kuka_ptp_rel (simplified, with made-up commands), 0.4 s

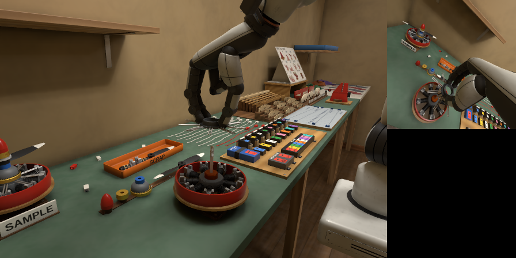R joints -63 -4 100 -63 85 49, 397 384 204, 4 -3 -100, 100 -4 4, 34, tips 21 38 176, 34 94 178, 8 94 178, -14 60 80, -31 60 72. Torso joints 327. Base. Camera 111 821 334, 59 -76 -29, -79 -62 1

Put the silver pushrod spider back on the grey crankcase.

PTP_REL {A1 0.18, A2 -0.43, A3 4.48, A4 0.56, A5 -4.08, A6 4.51}
GRIP(19.2)
